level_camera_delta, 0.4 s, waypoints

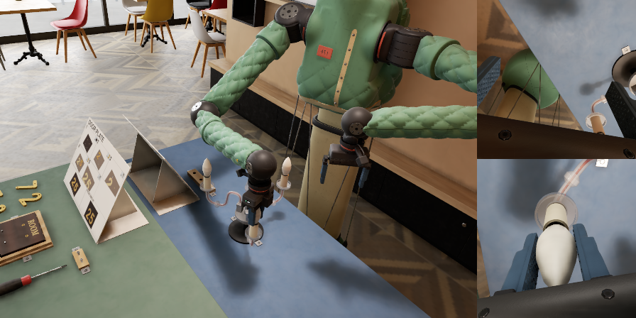R 96 796 867, 0 100 2, 59 -1 80, 34. L 362 675 920, 0 100 0, -99 0 11, 110. Base. Camera 1028, 3 55 83, 100 -5 0

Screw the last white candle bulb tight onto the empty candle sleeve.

R500493500500501500512 L500500500 B500500500
